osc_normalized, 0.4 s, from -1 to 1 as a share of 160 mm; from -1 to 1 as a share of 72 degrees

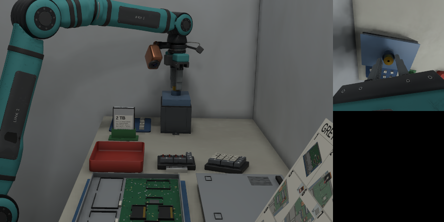R 702 319 158, 0 0 -100, 19 -98 0, 36. Camera 227 -1626 501, 22 95 -21, 98 -22 2

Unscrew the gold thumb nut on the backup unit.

[0.000, -0.003, -0.002, 0.003, -0.004, -0.641, 0.35]
